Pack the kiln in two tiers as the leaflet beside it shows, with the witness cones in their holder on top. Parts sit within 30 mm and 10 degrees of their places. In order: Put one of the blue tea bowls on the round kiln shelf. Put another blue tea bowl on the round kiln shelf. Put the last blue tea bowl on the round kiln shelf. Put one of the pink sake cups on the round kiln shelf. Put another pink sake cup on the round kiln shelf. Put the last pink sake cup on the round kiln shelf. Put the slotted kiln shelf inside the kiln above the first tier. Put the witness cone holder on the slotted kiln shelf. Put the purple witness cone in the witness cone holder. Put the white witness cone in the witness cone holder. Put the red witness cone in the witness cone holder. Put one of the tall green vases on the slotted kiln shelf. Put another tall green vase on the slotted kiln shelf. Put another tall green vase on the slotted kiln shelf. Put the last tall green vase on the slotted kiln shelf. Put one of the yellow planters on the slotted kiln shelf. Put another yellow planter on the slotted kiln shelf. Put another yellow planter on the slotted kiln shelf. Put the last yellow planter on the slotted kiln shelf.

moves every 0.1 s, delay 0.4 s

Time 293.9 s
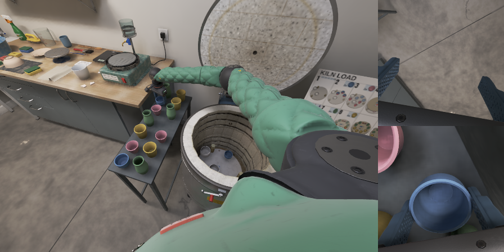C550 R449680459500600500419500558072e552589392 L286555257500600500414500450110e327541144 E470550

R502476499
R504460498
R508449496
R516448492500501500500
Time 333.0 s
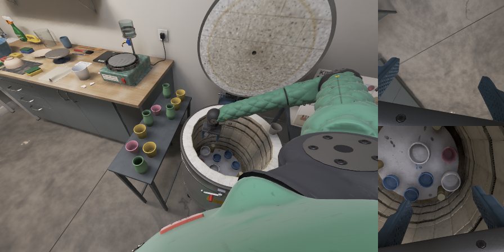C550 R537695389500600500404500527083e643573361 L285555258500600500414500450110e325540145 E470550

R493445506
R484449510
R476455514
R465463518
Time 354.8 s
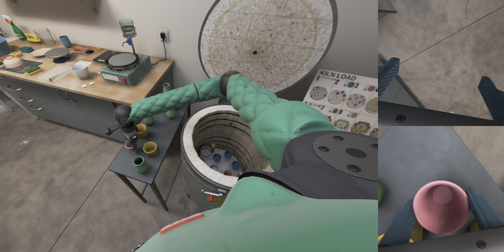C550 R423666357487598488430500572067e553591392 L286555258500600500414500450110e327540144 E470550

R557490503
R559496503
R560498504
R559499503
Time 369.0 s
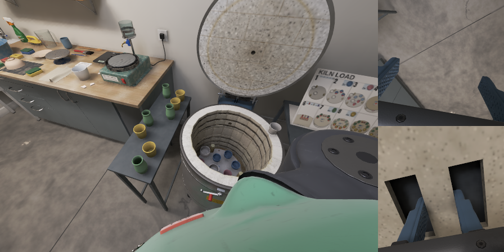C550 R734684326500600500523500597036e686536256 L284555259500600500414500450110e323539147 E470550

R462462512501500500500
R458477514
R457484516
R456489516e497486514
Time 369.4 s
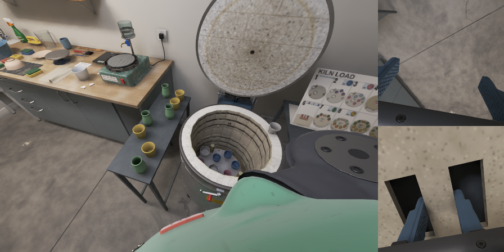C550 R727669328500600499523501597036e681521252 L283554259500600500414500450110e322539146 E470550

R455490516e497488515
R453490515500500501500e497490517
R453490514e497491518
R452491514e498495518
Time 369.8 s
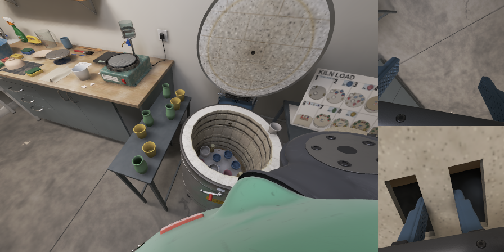C550 R710662334500600500524500597036e681512257 L284555259500600500414500450110e323539147 E470550

R454491514e498497519
R454492515e498499520
R454493515e498501520
R453492515e499499515
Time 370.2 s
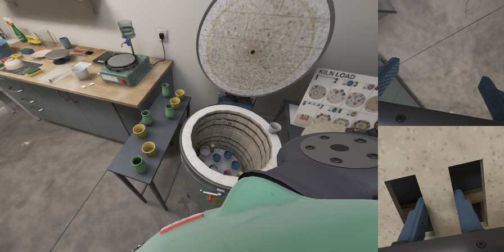C550 R691662340500600499525500597036e679507265 L283555259500600500414500450110e323539146 E470550

R455491514e499500513
R453491515501500501500e500503514
R454492514e500506515
R453492514e501508516
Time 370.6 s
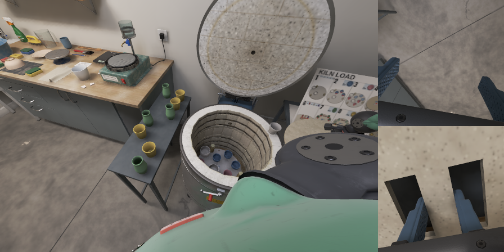C550 R672662347500600499525501597036e679506273 L284555259500600500414500450110e323539146 E470550

R453492514e501510517
R453492515e501512518
R453492515e500514520
R452492515e501516520
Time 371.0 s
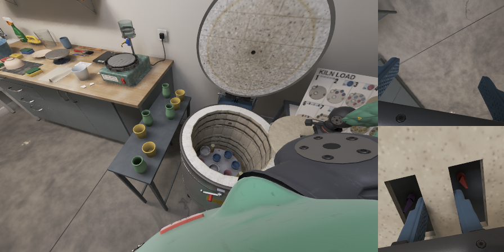C550 R653662353500600500526500597036e679508281 L284555259500600500414500450110e324540146 E470550

R453492515e500517522
R452492514500500501500e500519523
R453492515e499521525
R454491514e498521525
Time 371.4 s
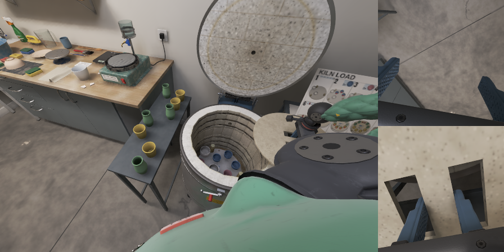C550 R634662360500600500526500597036e680515289 L284555258500600500414500450110e324540145 E470550

R454491514e496522527
R454492514e495524528
R453492515
R454492514
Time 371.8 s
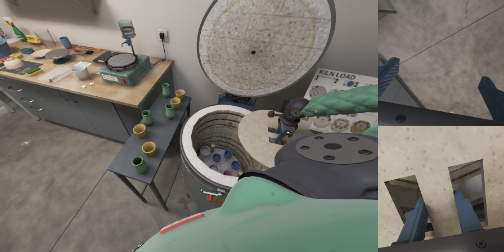C550 R615662366501600499527500596036e679524300 L284555258500600500414500450110e324540145 E470550

R453492514
R454494514501499501500
R455499514
R458507513
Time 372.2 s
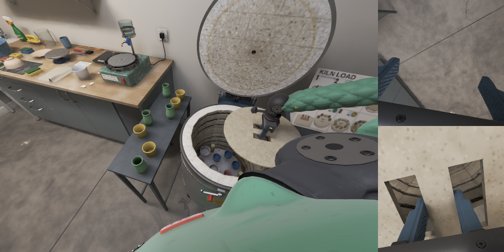C550 R596662373501600499527501596036e676534313 L284554258500600500414500450110e324540145 E470550

R462516511500499501500
R470525508
R479533506
R490537502500500500500
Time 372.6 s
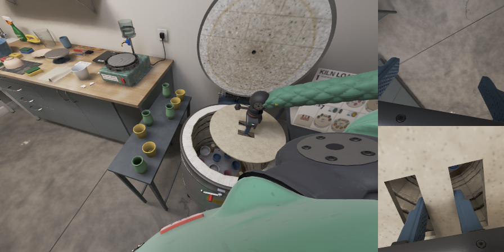C550 R577664379500600500527500596036e671546328 L285555258500600500414500450110e325540145 E470550

R496539500
R500540498
R501538498e484521517
R501540498
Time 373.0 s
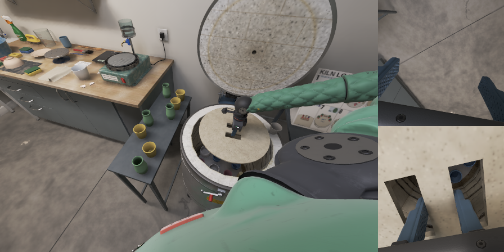C550 R566679383499600500527500596036e663558339 L285555258500600500414500450110e325540144 E470550

R501539499500500500500
R501540497
R501539498
R501539498
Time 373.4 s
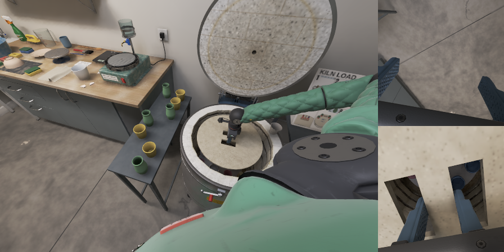C550 R565699383499600500527500596036e657568346 L285555258500600500414500450110e325540144 E470550

R501538498
R501539498e478530512
R502539498e477529512
R501539499e476532510
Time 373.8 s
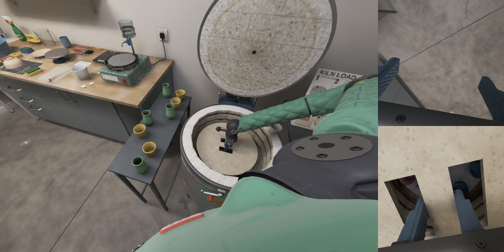C550 R565720383499600500527500596036e651579351 L285555258500600500414500450110e325540144 E470550

R502538498500501500500e477532508
R502539498e476533507
R502538499e477532505
R501536499e476533504
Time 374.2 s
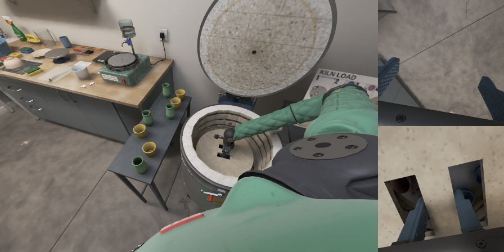C550 R565740383499600500528500596036e643591354 L285555258500600500414500450110e325540144 E470550

R502534498e476532504
R502527498e479526503
R502520498e483521502
R502507499
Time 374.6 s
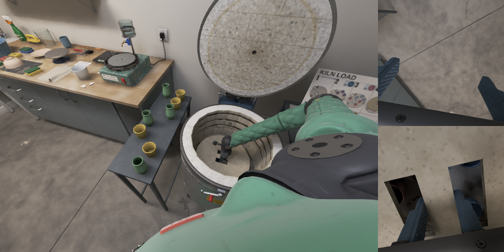C550 R565760383499600500529500596036e634605356 L285555258500600500414500450110e325540144 E470550

hold
hold
hold
R500501500
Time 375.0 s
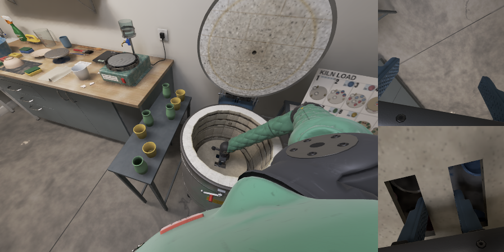C550 R565775382499600500528500596036e627613355 L285555257500600500414500450110e325541144 E470550

R501511500500500499500
R500513500
R501508500
R500499500
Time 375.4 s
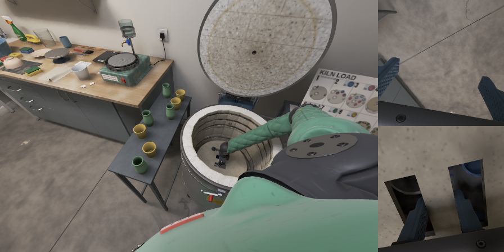C550 R565775382499600500528500596036e627614356 L285555257500600500414500450110e325541144 E470550

hold
hold
hold
R501503499500500500524
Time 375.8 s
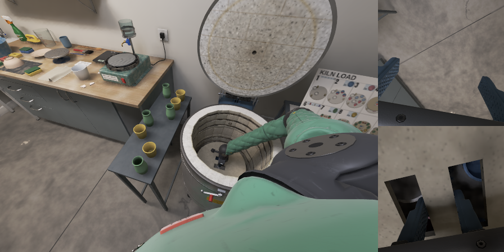C550 R566782383500600500528500596036e624618355 L285555258500600500414500450110e325541144 E470550

hold
R501502499
hold
R501497500
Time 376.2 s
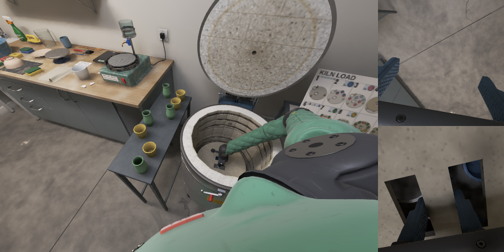C550 R566782383500600500528500596036e623618356 L285555258500600500414500450110e325540145 E470550

R501484499
R500469499
R501455500e520470505
R501449499e522466504
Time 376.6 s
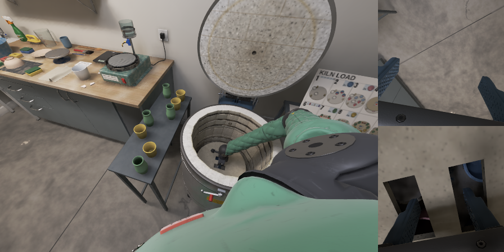C550 R566783383500600500528500596060e623619356 L285555258500600500414500450110e325540145 E470550

R501445500e524465501
R501442499e524464499
R501444499e522465498
R502443499500499500500
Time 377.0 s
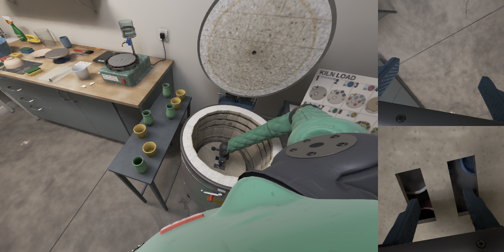C550 R566769383500600500528500596060e632607357 L285555258500600500414500450110e325540145 E470550

R502444499
R503443498499499500500
R503444498
R504443497500499500500
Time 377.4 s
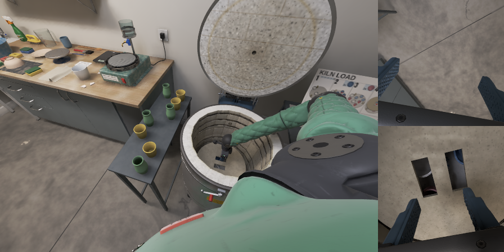C550 R566746383500600500528500596060e643591355 L285555258500600500414500450110e325540145 E470550

R503443497500499500500
R504443497499499500500
R505443497499498501500
R507445495
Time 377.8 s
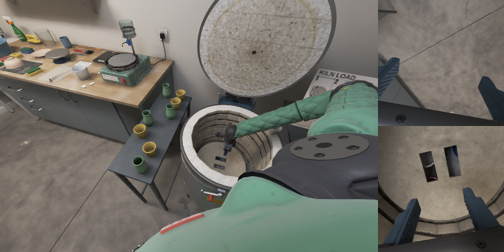C550 R567722382501600500527500596060e653577350 L285555258500600500414500450110e325540145 E470550

R511446492500499500500
R516448487
R522451483500499500500
R527457477499498500500e522465466
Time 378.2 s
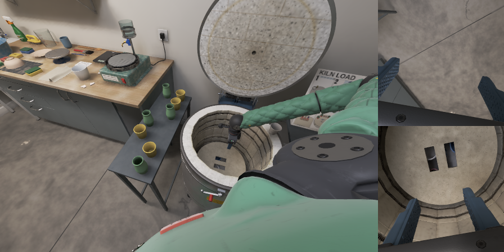C550 R568698381500600500525500597060e661563343 L285555258500600500414500450110e325540145 E470550

R533464473e521465461
R537471469500499500500e519465458
R540479467500499500500e516465458
R542485465
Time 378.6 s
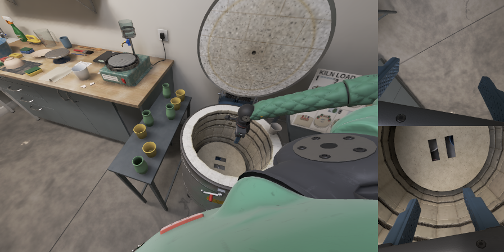C550 R575677375500600501523499597060e670548330 L285555258500600500414500450110e325540145 E470550

R543490465499498500500
R544494464
R543497463
R544500463500499500500e502469467
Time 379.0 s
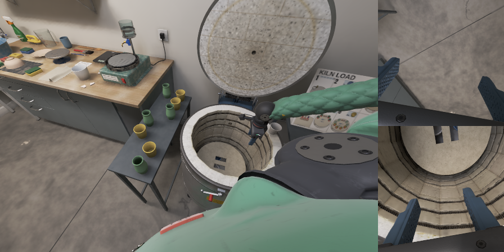C550 R591666363500600500521499598060e677531311 L285555258500600500414500450110e325540146 E470550

R544501463e501472468
R544502464500499500500e499473471
R544502463500499500500e497473473
R543502464e495475477
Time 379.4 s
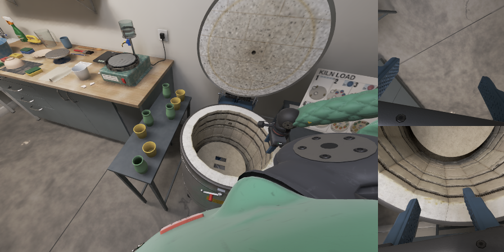C550 R609664348501600500520500598060e679516296 L284555259500600500414500450110e324540146 E470550

R543501464500499500500e494475480
R543502464e494477483
R542502465499499500500e494479487
R539502467
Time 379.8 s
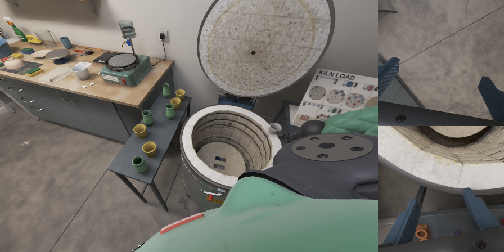C550 R627665333500600500518500598060e678505284 L284555259500600500414500450110e324540146 E470550

R533501472500499500500
R526501478
R516500487
hold
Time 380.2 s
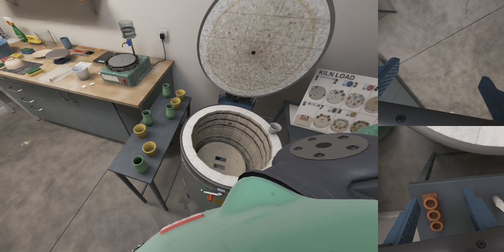C550 R644666319500600500517500599060e675496278 L284555259500600500414500450110e324540147 E470550

hold
hold
hold
R501500500
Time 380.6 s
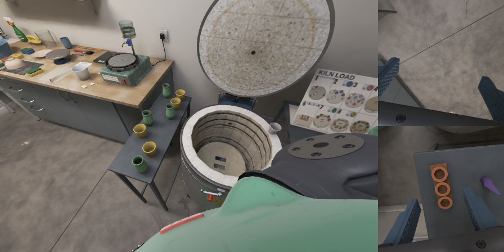C550 R653667311500600500516500599060e674493277 L284555259500600500414500450110e324539147 E470550

hold
R501501500
hold
hold
hold
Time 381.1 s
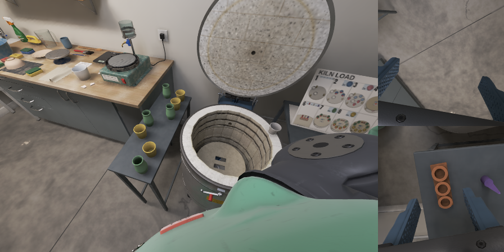C550 R653667312500600500516500599060e674493277 L284555259500600500414500450110e324539147 E470550

R507513498500501500492
R512528497500502500500
R511537497500503500500
R507537498500503500500
R503531499500502500500
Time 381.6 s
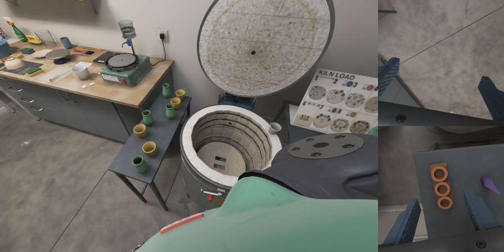C550 R653667312500600500516500599060e675495277 L284555259500600500414500450110e324539147 E470550

R501523500500501500500
R500512500
hold
hold
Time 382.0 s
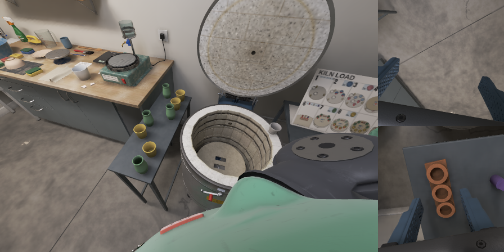C550 R656682311500600500520500598052e680510279 L284555259500600500414500450110e324539146 E470550

hold
hold
hold
R501500499500500500495
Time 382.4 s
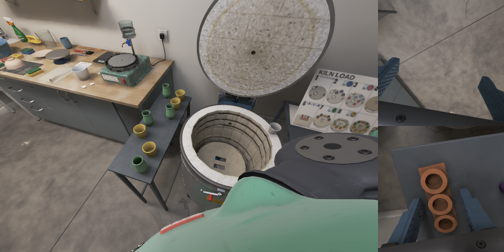C550 R656687311500600500520500598052e681513280 L284555259500600500414500450110e324539146 E470550

hold
hold
R500499500500500500495
hold
R500500499500500500495
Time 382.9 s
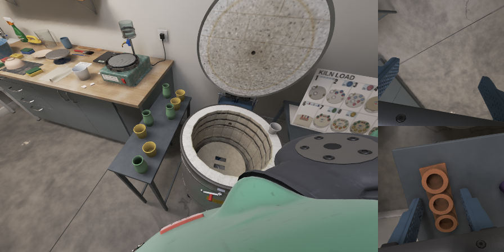C550 R656687311500600500520500598052e681513280 L284555259500600500414500450110e324539147 E470550

R501500499
R501499499500500500495
hold
R500500500500500500495
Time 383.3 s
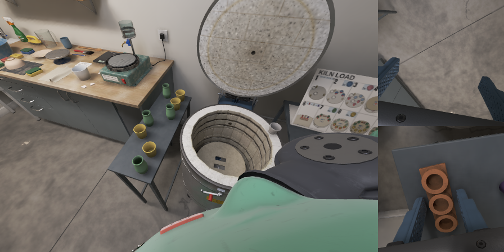C550 R656687311500600500520500598038e681513280 L284555259500600500414500450110e324539147 E470550

hold
R501500500
R500492500
R497479503500500501495
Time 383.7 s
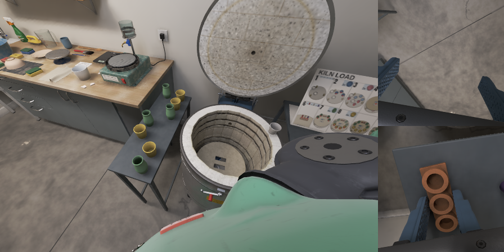C550 R656687311501600500520500598031e681513280 L284555259500600500414500450110e324539147 E470550

R490470510
R479469521
R470476530500501500500e497494501
R465484536e501506505
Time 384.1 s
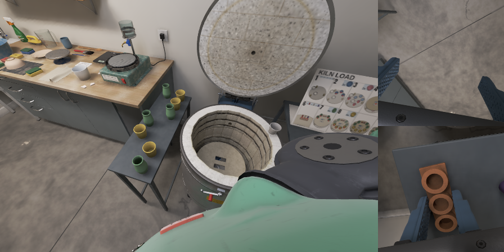C550 R656685311500600500520500598031e680509280 L284555259500600500414500450110e324539146 E470550

R464491539
R463496539
R463499540501501500500
R463499539
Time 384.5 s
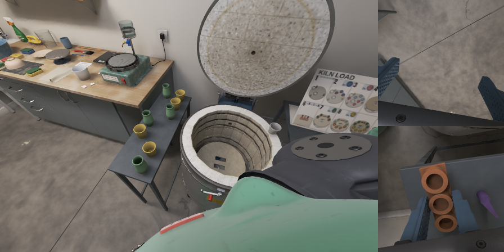C550 R647673321500600499521501598031e679505281 L284555259500600500414500450110e324539147 E470550

R462499539e503529525
R462499538
R462499539500501500500
R462500539
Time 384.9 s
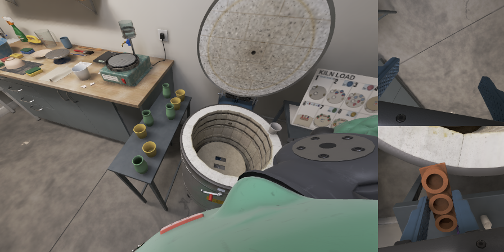C550 R631672337500600500522500598031e680513290 L284555259500600500414500450110e324539146 E470550

R463500539
R463499539501501501500
R464500538e492531533
R462502539e489534537
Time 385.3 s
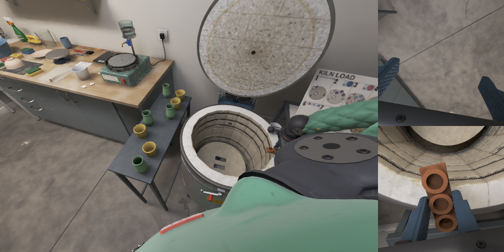C550 R614672354500600500523500597031e679525303 L284555259500600500414500450110e324540146 E470550

R464505540500501500500e486534540
R466509539e483533541
R468514541e480535542
R470520540501501500500
